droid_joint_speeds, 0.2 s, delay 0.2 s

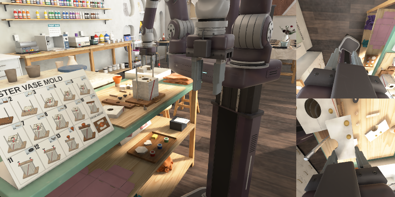R joints 90 14 37 104 -1 25 -116, 60 -523 1046, -1 -1 -100, 46 -89 0, 55. L joints 20 -3 30 112 0 42 0, 339 289 1156, -1 0 -100, 35 -94 0, 42. Torso joints 849. Base. Camera 700 655 1307, -45 -83 -34, -88 48 -3

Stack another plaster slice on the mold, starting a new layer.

[-0.33, -0.26, 0.21, 0.41, -0.01, -0.37, 0.30, 0.50, -0.01, 0.00, 0.00, 0.00, 0.00, 0.00, 0.01, 0.55, 0.000, 0.000, 0.000, 0.00]
